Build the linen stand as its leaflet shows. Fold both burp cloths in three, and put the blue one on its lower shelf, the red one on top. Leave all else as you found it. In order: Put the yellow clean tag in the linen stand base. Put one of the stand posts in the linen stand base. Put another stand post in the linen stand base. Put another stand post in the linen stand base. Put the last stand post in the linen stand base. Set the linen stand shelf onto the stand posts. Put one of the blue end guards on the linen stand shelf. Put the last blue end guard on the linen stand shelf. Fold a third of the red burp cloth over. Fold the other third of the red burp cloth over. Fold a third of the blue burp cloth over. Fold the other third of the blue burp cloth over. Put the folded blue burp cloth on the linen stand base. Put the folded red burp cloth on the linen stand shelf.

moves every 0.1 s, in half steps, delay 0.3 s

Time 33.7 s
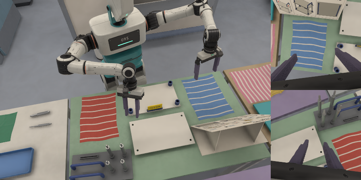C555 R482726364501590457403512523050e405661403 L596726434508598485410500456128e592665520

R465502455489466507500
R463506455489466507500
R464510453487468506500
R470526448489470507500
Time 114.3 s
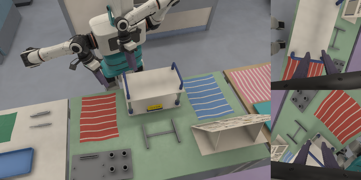C555 R447704404530594483441533574038e356667423 L485704432517595474556469423039e539626485

R500500500500500500500
hold
B500500499
B500500492
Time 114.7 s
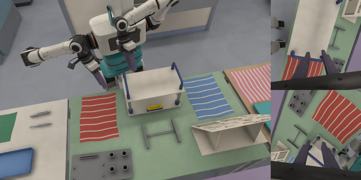C555 R446704403528594482444531577038e357666423 L485703431516595474556469423039e539627485

B500500479
R498500502 L498500500 B500500465
R496500501 B500500452
B500500441
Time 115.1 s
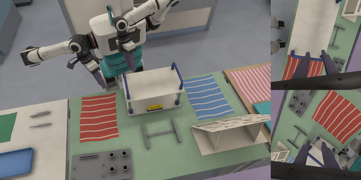C555 R443704403527594481447531579038e354666426 L483703431515595474553470421039e538627482

L498500502 B500500434
B500500431
B500500430
B500500432
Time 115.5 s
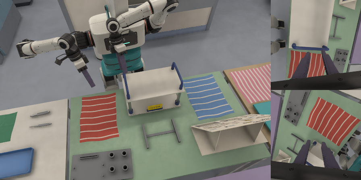C555 R424704408524594477461531587038e341666445 L468703428511595471539469413039e532627469

B500500438
B500500447
B500500459
B500500472
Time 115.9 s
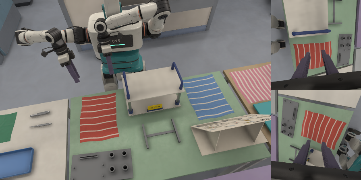C555 R403704417519594472480531593038e330666471 L451703428505595470520469407039e521627455

L502500498 B500500487
R502500498
hold
hold
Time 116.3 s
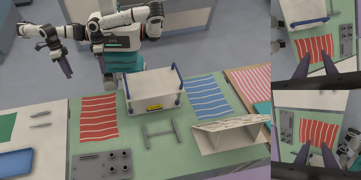C555 R394704423516594471489531594038e327666484 L443703429502595469511469405039e516627449

hold
R497524512506500501500 L497524512506500501500
R495552522512500501500 L495552522512500501500
R494576532516500502500 L492576531516500502500
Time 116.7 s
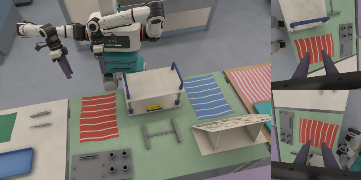C555 R395704422516594471488531594038e327666483 L443703429502595469512469405039e516627449

R491592537520500504500 L491592539520500504500
R491598539520500504500 L491600541520500504500
R494600535520500502500e493526505 L492600535520500504500e476534467
R494600530516500502500e496522501 L492600529516500502500
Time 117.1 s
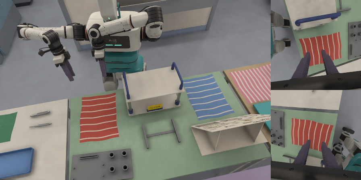C555 R393719429514597482488519597038e325671483 L442719435500598481512481403039e514632443

R495600524514500504500 L495602524514500502500
R496602516510500503500 L498602516512500503500
R497602506506500501500 L499602508508500503500
R500602504506500501500 L500602504506500503500
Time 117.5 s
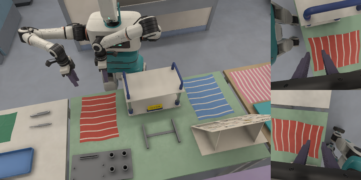C555 R392742436511599495488506599038e324677483 L440742442498600493513493401039e507640436

R500598502504500500500e505518476 L498600502504500502500
R500582500502500500500 L500584500504500502500
R498562500502500500500 L500562500
R500534502 L500532500
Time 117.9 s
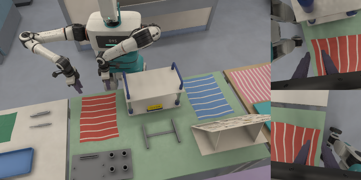C555 R392765437510599500487501599038e324683479 L440765443497600498513499401039e499651430

L500508500500500500500
L500500500
hold
hold
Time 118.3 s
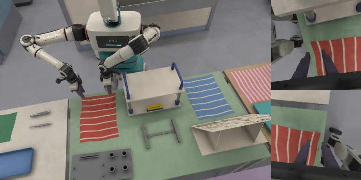C555 R392774437510599501487500599038e325685476 L440774443496600500513500401039e496656428

hold
R500524496 L504524497
R501548494 L507548495e498542482
R501554494 L505552495e507560473
R503548494 L505546495e507558477
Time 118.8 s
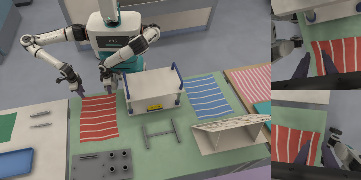C555 R392775437510599501487500599038e325685476 L440776443497600500513500401039e495657428

R502536498 L502536496e504544484
R500524500 L500526500e505530489
R500512502 L500514500
R500508502500502500490 L500508500500500500490
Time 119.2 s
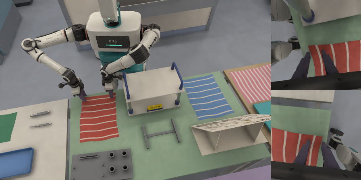C555 R392786436510599501487500599038e327689471 L441786442497600500513500401039e497669423

R500508500 L500506498
R500508496502500498490 L500506496500500500490
R501508494 L501508494500500500490
R499508494500500500490 L501508492500500500490
